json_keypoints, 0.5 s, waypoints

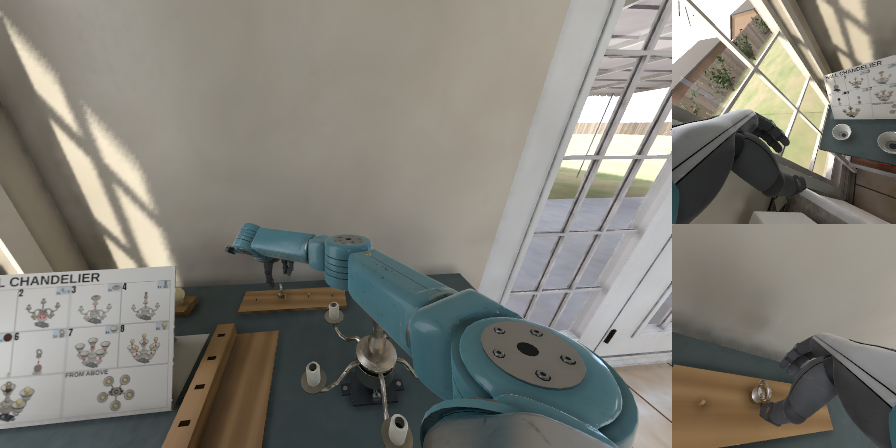R 651 -483 91, 0 0 -100, 15 -99 0, 59, tips 15 10 124, 21 83 125, 4 84 125. L 539 329 549, 0 0 -100, -100 0 0, 50, tips 15 -14 125, 21 -79 125, 4 -80 126. Base. Head -56 24. Camera 154 -77 554, 51 -76 -40, -83 -55 0
{"right": {"points": [650.9, -482.1, 211.0, 645.2, -443.7, 90.8, 656.8, -521.5, 91.2], "thumb": [15.4, 9.7, 123.8], "index": [21.1, 83.0, 125.0], "middle": [4.1, 83.7, 124.8]}, "left": {"points": [538.8, 328.9, 668.9, 503.9, 329.4, 548.8, 574.2, 329.1, 549.0], "thumb": [14.8, -14.1, 124.5], "index": [21.5, -79.2, 125.1], "middle": [3.7, -79.6, 125.5]}, "base": [0.0, 0.0, 0.000], "head": [-0.983, 0.413]}

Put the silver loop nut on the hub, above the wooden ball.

{"right": {"points": [650.4, -481.9, 197.4, 645.2, -444.1, 77.0, 656.8, -521.8, 77.7], "thumb": [15.5, 9.6, 123.8], "index": [21.0, 83.2, 125.0], "middle": [4.2, 83.9, 124.8]}, "left": {"points": [539.0, 328.0, 668.5, 504.1, 328.5, 548.5, 574.5, 328.2, 548.6], "index": [21.4, -79.3, 125.0]}}
